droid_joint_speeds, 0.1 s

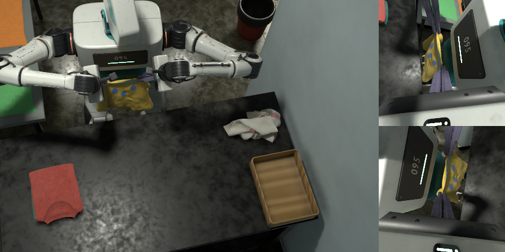R joints 127 36 -97 112 -25 89 -16, 227 -71 247, -48 20 -85, 88 8 -47, 3. L joints 105 51 -70 125 144 -83 6, 214 74 247, -38 -47 -79, -88 -8 47, 2. Torso joints 199. Base. Camera 1182 7 1882, -41 12 -90, 13 99 7

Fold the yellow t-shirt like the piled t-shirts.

[-0.11, 0.03, -0.09, 0.15, -0.14, -0.17, -0.03, 1.00, -0.16, 0.04, -0.08, 0.17, -0.18, 0.15, -0.03, 1.00, -0.002, 0.000, 0.000, 0.00]
